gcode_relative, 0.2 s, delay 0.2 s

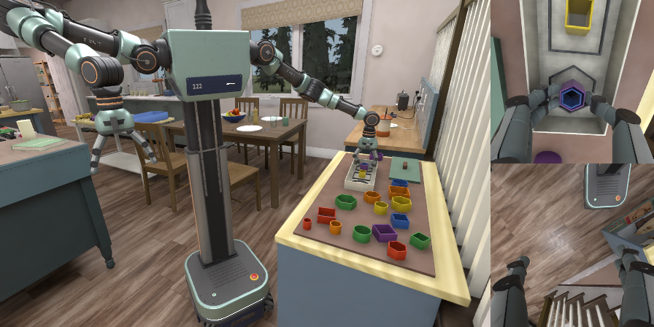R 363 -368 309, 0 0 -100, 0 100 0, 126, tips 0 -75 146, 12 74 147, -12 74 147. L 294 709 42, 1 -4 -100, -82 -58 1, 32, tips 0 25 145, 12 -24 147, -12 -24 146. Base. Camera 1076 -342 534, -84 40 -36, 45 89 -5

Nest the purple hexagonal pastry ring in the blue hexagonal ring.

T1 G91 G1 X0.0 Y-0.4 Z-0.1
T2 G91 G1 X-0.2 Y0.4 Z0.8 A0.0 B0.0 C0.0 S39.6
T2 M100 (thumb) 0.0 4.0 0.2
T2 M100 (index) 0.0 -3.6 0.1
T2 M100 (middle) 0.0 -3.5 0.1
